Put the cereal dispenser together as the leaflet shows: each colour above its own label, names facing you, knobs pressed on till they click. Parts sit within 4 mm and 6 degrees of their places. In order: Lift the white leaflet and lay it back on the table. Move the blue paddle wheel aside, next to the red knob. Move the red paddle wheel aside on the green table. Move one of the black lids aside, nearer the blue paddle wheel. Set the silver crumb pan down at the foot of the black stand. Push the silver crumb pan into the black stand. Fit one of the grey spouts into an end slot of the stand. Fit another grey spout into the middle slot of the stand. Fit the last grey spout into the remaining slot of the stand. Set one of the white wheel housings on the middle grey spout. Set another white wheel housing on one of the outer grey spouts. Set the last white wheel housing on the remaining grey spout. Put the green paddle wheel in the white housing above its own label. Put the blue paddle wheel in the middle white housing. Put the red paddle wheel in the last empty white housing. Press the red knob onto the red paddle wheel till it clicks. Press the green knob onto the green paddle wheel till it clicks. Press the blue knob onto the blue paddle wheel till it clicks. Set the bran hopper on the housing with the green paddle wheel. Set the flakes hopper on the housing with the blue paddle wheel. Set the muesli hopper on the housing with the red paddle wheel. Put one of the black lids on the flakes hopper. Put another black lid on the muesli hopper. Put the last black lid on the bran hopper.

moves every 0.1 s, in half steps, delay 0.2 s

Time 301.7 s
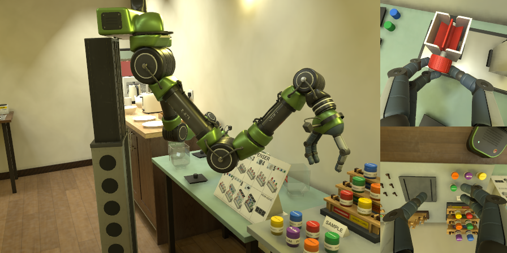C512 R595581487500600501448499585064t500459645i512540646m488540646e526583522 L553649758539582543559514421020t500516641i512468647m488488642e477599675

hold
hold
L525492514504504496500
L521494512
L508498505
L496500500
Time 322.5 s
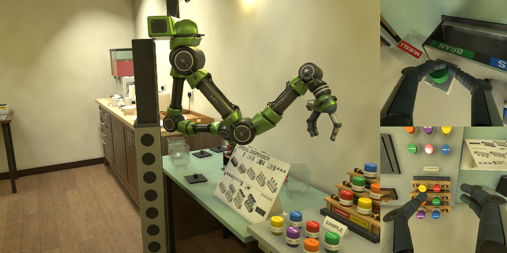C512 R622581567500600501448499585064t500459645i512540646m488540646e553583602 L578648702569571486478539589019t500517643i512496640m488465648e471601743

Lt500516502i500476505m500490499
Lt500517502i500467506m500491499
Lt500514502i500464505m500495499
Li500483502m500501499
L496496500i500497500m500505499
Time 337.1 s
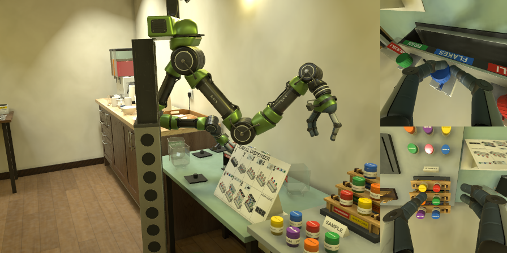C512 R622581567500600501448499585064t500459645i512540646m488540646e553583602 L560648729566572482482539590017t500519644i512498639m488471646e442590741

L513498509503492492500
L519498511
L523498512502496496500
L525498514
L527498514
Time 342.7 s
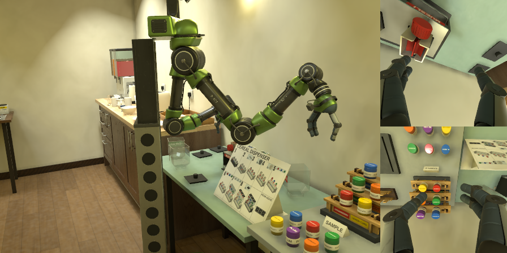C512 R622581567500600501448499585064t500459645i512540646m488540646e553583602 L550628783522593530423498564124t500571646i512430647m488430647e476602725

L402506608490456501500
L387508587492454495500
L375510568493452491500
L367510549497450486500
L362510535501450484500
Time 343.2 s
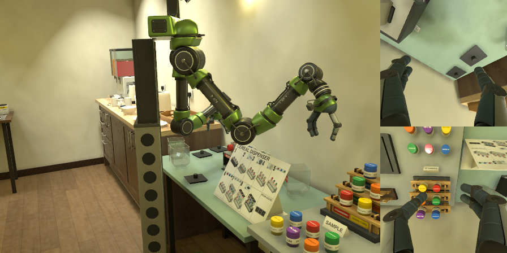C512 R622581568500600501448499585064t500459645i512540646m488540646e553583602 L534629804513595528408501540124t500571646i512430647m488430647e483603725

L359510521505452482500
L363510513507454481500
L378510508507462483500
L402508504507468487500
L436506501505480492500
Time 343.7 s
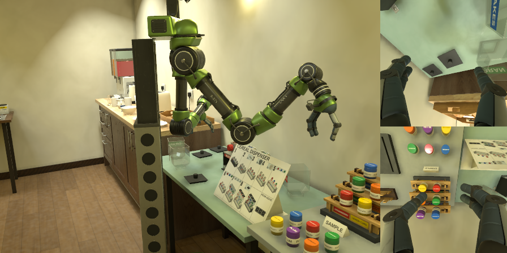C512 R622581567500600501448499585064t500459645i512540646m488540646e553583602 L508631810515594532401512510124t500571646i512430647m488430647e482602715

L464502501504488496500
hold
hold
hold
hold
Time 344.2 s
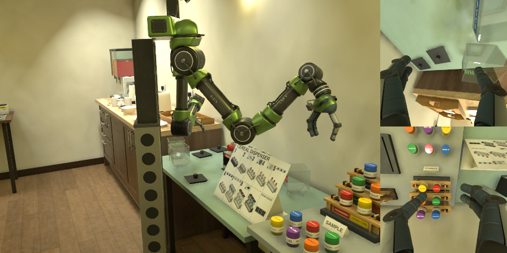C512 R622581567500600501448499585064t500459645i512540646m488540646e553583602 L498632810515592536401517499124t500571646i512430647m488430647e483601711

hold
hold
L498502502
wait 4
E508504
E532514
E565530
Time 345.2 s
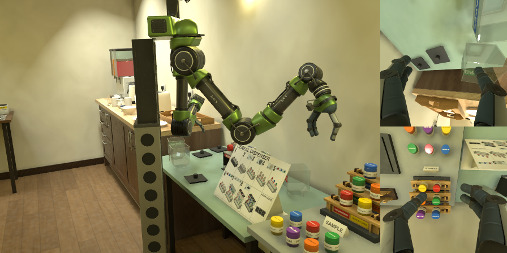C512 R622581567500600501448499585064t500459645i512540646m488540646e553583602 L498632810515592537401517498124t500571646i512430647m488430647e483601711

E596544
E614552
E613552
L498500501 E592542
E558527
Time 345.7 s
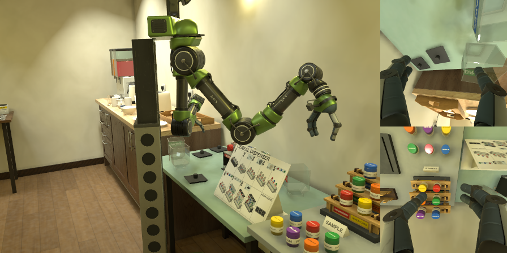C512 R622581567500600501448499585064t500459645i512540646m488540646e553583602 L498632810515592537401517498124t500571646i512430647m488430647e483601711

hold
hold
hold
hold
hold
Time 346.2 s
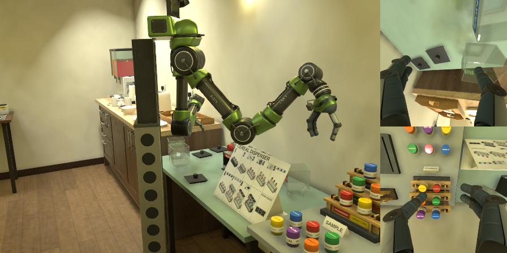C512 R622581567500600501448499585064t500459645i512540646m488540646e553583602 L498632811515592537401517498124t500571646i512430647m488430647e483601711

hold
R497496501 L497498501
R497486501e500488500 L497488501e499488502
R497470501e500470500 L497472501e499472502
R497450501e503452499 L497452501e501456503
R497436501e506442499 L497438501e501446503
R497430501e506438499 L497432501e500444504
R497434501e503438499 L497436501e501442503
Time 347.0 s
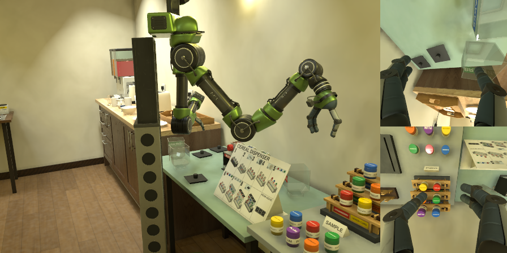C512 R622575567500600501448499585064t500459645i512540646m488540646e553578602 L498626811515592537401517498124t500571646i512430647m488430647e483596711

R497448501e496444502 L498450499e498440499
Le499456497
hold
hold
L499498502
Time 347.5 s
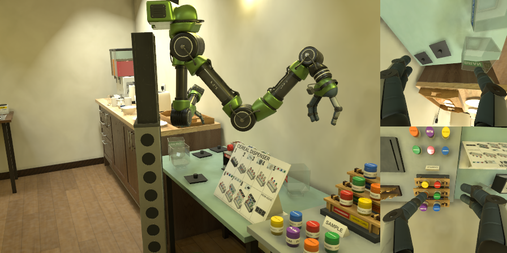C512 R622566567500600501448499585064t500459645i512540646m488540646e553568602 L498617810515592536401517498124t500571646i512430647m488430647e483586711

hold
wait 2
L478506512493498503500
L455514526487496506500
L430524543477494509500
L413530553472492510500
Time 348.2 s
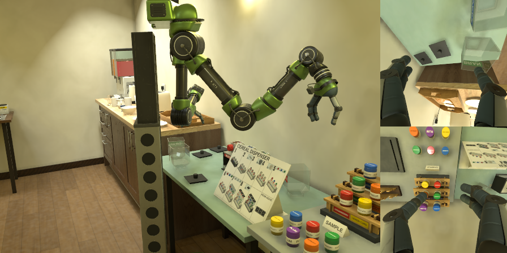C512 R622566567500600501448499585064t500459645i512540646m488540646e553568602 L495618812513593533401515497124t500571646i512430647m488430647e484587713

L402536560468492513500
L397540564465492513500
L399544561465492513500
L405548555464492512500
L425550542469494511500
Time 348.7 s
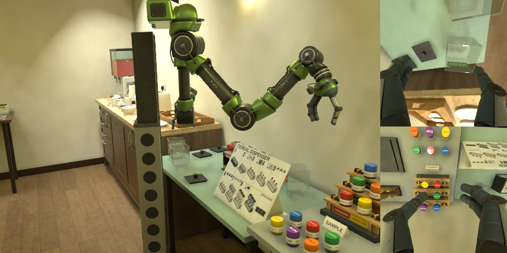C512 R622566568500600501448499585064t500459645i512540646m488540646e553568602 L478625822506599515401507490124t500571646i512430647m488430647e489589732

L447550530476496508500
L470548517
L484542506493498503500
L493528500
hold
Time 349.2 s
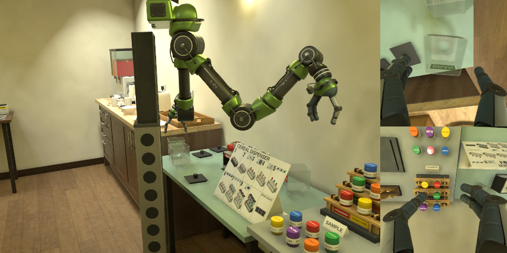C512 R622566568500600501448499585064t500459645i512540646m488540646e553568602 L468635828501600499401500487124t500571646i512430647m488430647e488587745

hold
hold
hold
L500520500
L502540501502500501500
L502560501
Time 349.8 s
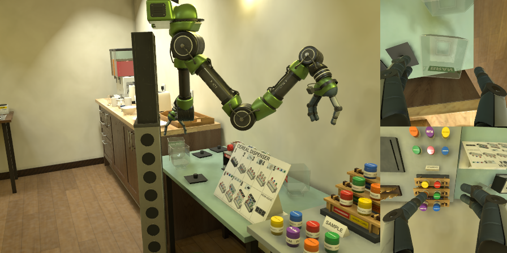C512 R622566568500600501448499585064t500459645i512540646m488540646e553568602 L468638828500600499401500486124t500571646i512430647m488430647e488587745

L502568501503498499500
L500566500
L500558500t500497500i500504500m500504500
L499542502t500496500m500505500
L497528501t500496500i500504500
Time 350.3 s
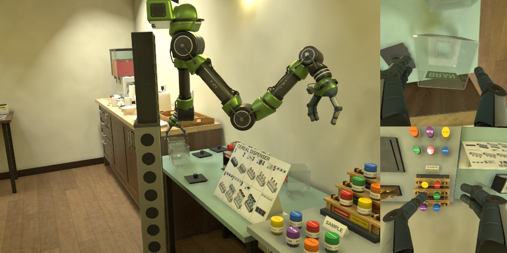C512 R622566568500600501448499585064t500459645i512540646m488540646e553568602 L468649828500600500401500486122t500570646i512431647m488431647e488587745

Lt500496500i500504500m500504500
L498506499t500501500i500504500m500504500
Li500504500m500504500
Li500504500m500504500
Lm500500499
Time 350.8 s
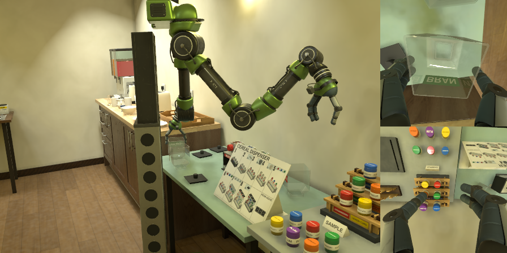C512 R622566568500600501448499585064t500459645i512540646m488540646e553568602 L468653828500600501401500485113t500569646i512439647m488439647e488587745

Li500504500m500499500
Lt500492502m500505501
Lt500483503i500510501m500512502
Lt500477503i500516502m500518502
Li500517502
L498498499t500481502i500520501m500520501
hold
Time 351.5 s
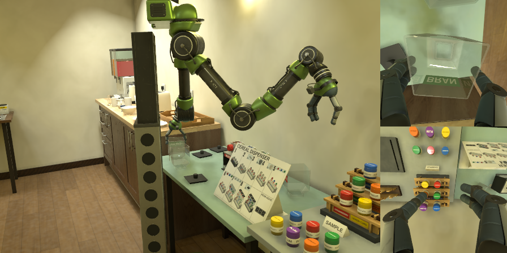C512 R622566568500600501448499585064t500459645i512540646m488540646e553568602 L468653828500600501401500485106t500562647i512439647m488439647e488587745

Lt500483502m500521501
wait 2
L501474498
L508448498502496497500
L532430495508488488500
L558426492514478478500
L586438489517472470500
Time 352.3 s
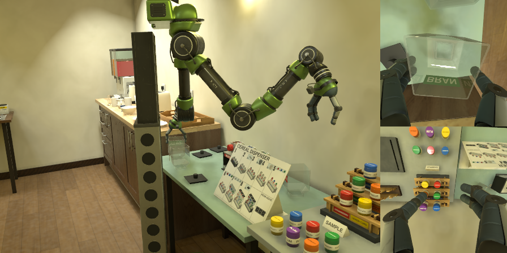C512 R622566568500600501448499585064t500459645i512540646m488540646e553568602 L469649828501600501401501485106t500563646i512440647m488440647e489588744

L607452486519470467500
L622466484518468464500
L633476481517468463500
L639482480516468465500
L643486478514468464500
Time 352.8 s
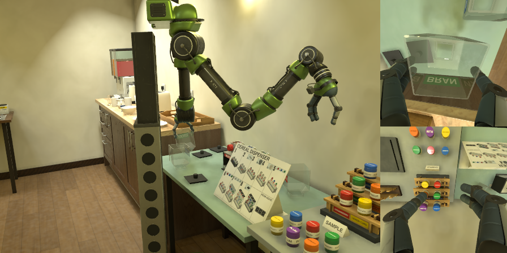C512 R622566568500600501448499585064t500459645i512540646m488540646e553568602 L488638826518597515408522468106t500563646i512440647m488440647e489588737

L644488476513468465500
L645490474512468467500
L645488470508468469500
L644484465505466470500
L641480458502466471500
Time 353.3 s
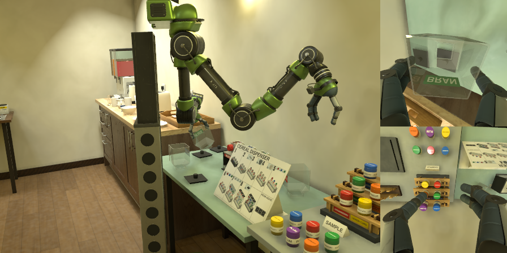C512 R622566568500600501448499585064t500459645i512540646m488540646e553568602 L516636823534589529424544453106t500563646i512440647m488440647e489589731

L639476451501466472500
L636470445498466473500
L632464435495464475500
L626458427492464476500
L620454418491464477500
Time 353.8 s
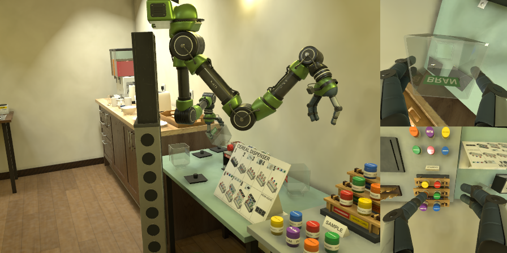C512 R622566568500600501448499585064t500459645i512540646m488540646e553568602 L543632815541582540445557439106t500563646i512440647m488440647e488588729

L611450410490464479500
L603446402487464480500m500519501
L595442397485466483500
L588440390484466485500
L579438385481466485500
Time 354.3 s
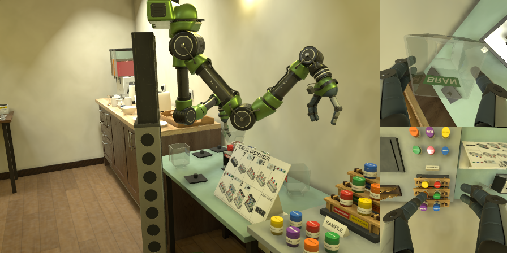C512 R622566568500600501448499585064t500459645i512540646m488540646e553568602 L567621797541580545472558423106t500563646i512440647m488440647e487588729

L571438379480466487500
L562440374478468490500
L554442368475468494500
L545446365473468497500
L538450360472468499500
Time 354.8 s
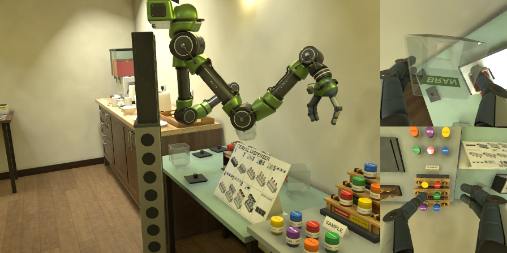C512 R622566567500600501448499585064t500459645i512540646m488540646e553568602 L580611776537582544492550414106t500563646i512440647m488440647e490589731

L532454359470470502500
L528456356468470505500
L524458356467470510500
L522458355466470512500
L518462357465470513500
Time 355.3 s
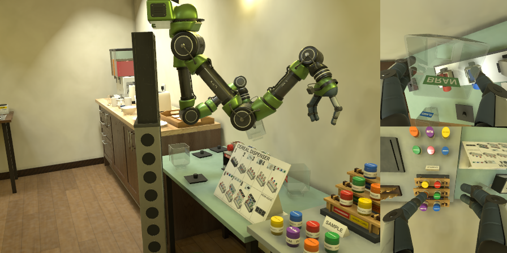C512 R622566567500600501448499585064t500459645i512540646m488540646e553568602 L587602749527590535511533406106t500563646i512440647m488440647e497588732

L517468359464470515500
L516476365464470519500
L514486371464470519500
L511502388465472520500
L507516407466474519500
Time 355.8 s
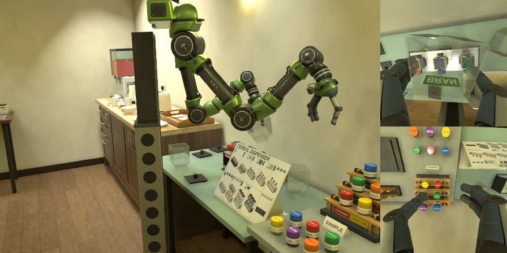C512 R622566567500600501448499585064t500459645i512540646m488540646e553568602 L591597722512598518528514405106t500563646i512440647m488440647e507587730

L505528437474480514500
L502532461483486508500
L499530483
L497522493
L498514499
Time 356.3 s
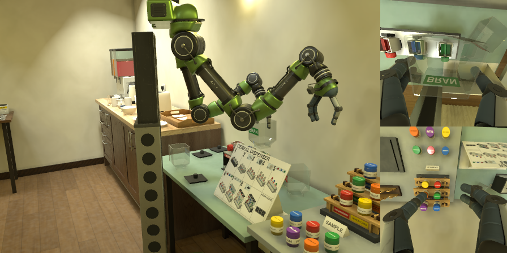C512 R622566567500600501448499585064t500459645i512540646m488540646e553568602 L592601706500600501541501409106t500563646i512440647m488440647e509586729

L499508502
L499504502500500500500
L498502503
hold
hold
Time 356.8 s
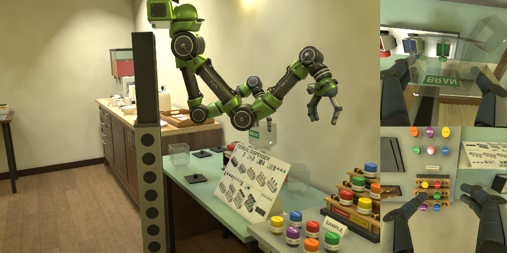C512 R622566567500600501448499585064t500459645i512540646m488540646e553568602 L592604706500600501542500409106t500563646i512440647m488440647e508587729

hold
L497498501
hold
L497504501
L498512503501498503500i500520502
L497520505
L497524505
L496524502
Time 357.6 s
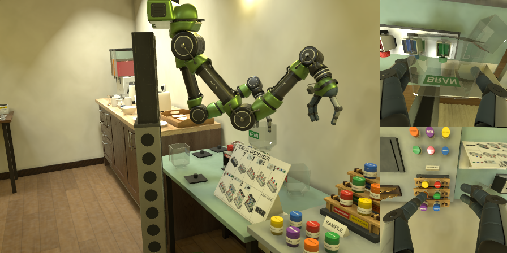C512 R622566567500600501448499585064t500459645i512540646m488540646e553568602 L592605706500600501542501409106t500563646i512440647m488440647e507587729

L496522502
L499518502
L499510502500500500500
hold
hold
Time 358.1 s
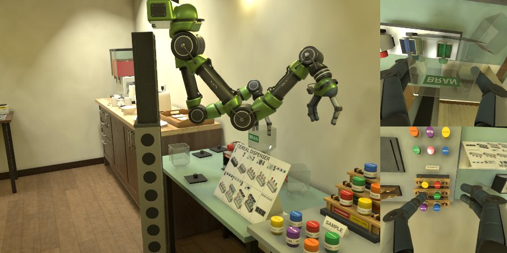C512 R622566567500600501448499585064t500459645i512540646m488540646e553568602 L592609706499600501542501409106t500563646i512440647m488440647e506587729

L497500501t500487502i500515501m500514501
Lt500496501i500505501m500505501
Lt500501500i500499500m500499500
Lt500502500i500498500m500498500
Lt500503500i500497500m500497500
hold
Lm500498500
Li500498500m500498500
L498494503i500498500m500498500
L498474503i500498500
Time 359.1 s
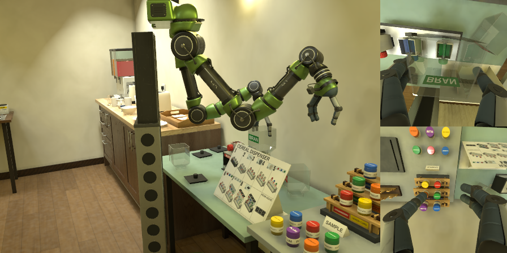C512 R622566567500600501448499585064t500459645i512540646m488540646e553568602 L592610706499600501542502409115t500568646i512436647m488435647e506587729

L497448505m500499500
L492426523504504493500
L487416549507510485500
L479426584514516478500
L472442613517522473500
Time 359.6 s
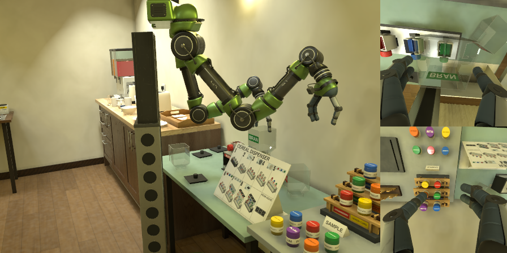C512 R622566567500600501448499585064t500459645i512540646m488540646e553568602 L592601709501600502541502409117t500568646i512434647m488434647e508587729

L465466635523522472500
L463488645523524475500t500504500i500496500m500496500
L462508647525522476500
L466526645527522480500t500503500
L467542640528524482500
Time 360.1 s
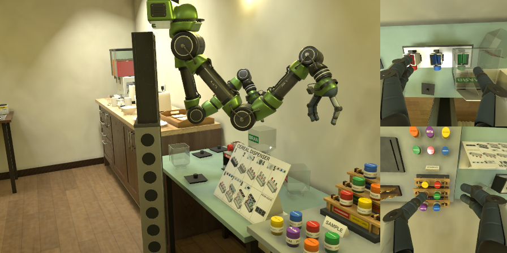C512 R622566567500600501448499585064t500459645i512540646m488540646e553568602 L587594733520597514528508404123t500571646i512430647m488430646e500588732

L467554636529524488500
L467562633530526491500
L466568630530528493500
L464572626531530496500
L460574624530532498500
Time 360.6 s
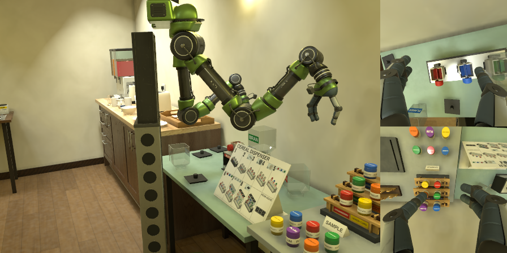C512 R622566567500600501448499585064t500459645i512540646m488540646e553568602 L581604760532591526513523404125t500571646i512430647m488429646e490589731

L454574623529534500500
L450574622529536502500
L442572620528538504500
L435570615527540506500
L427566610526542507500
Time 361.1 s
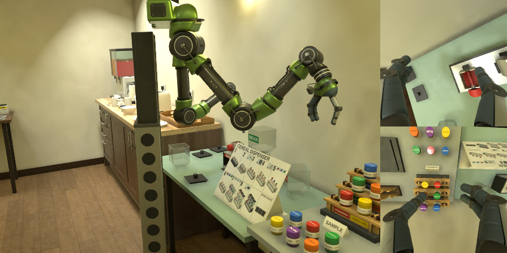C512 R622566567500600501448499585064t500459645i512540646m488540646e553568602 L572619786540584535490543410125t500571646i512430647m488430646e487588729

L419562603523542508500
L412556596522544510500
L405550589520544510500
L397542579518546512500
L388536570517546514500
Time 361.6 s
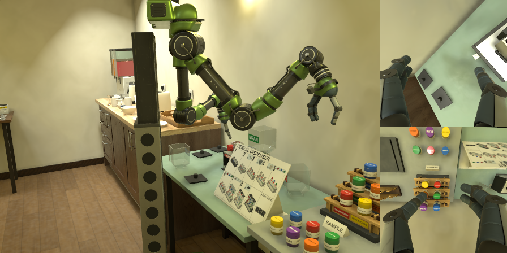C512 R622566567500600501448499585064t500459645i512540646m488540646e553568602 L558629804546581535466553423125t500571646i512430647m488430646e488588729

L380530561514548516500
L375524553512548518500
L369518541510548521500
L364510534508546522500
L358504520505544525500
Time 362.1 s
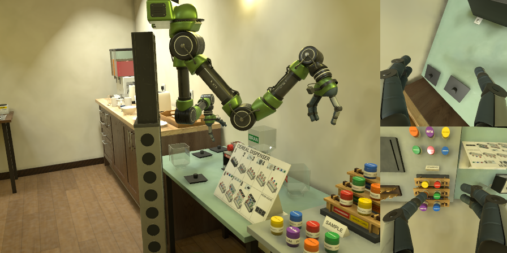C512 R622566568500600501448499585064t500459645i512540646m488540646e553568602 L536636815549583528439555443125t500571646i512430647m488430646e489589730

L354496508503544525500
L353490491500540529500
L356484476499536531500
L362480456496530533500
L368476439494524534500
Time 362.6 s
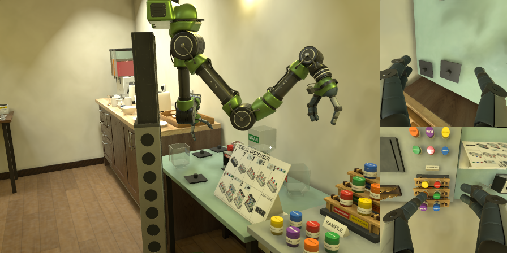C512 R622566568500600501448499585064t500459645i512540646m488540646e553568602 L509636816541590516418544464125t500571646i512430647m488430646e489588729

L378476419491516537500
L388476404489508538500
L401482391486502541500
L412490386485496542500
L430502398485494538500
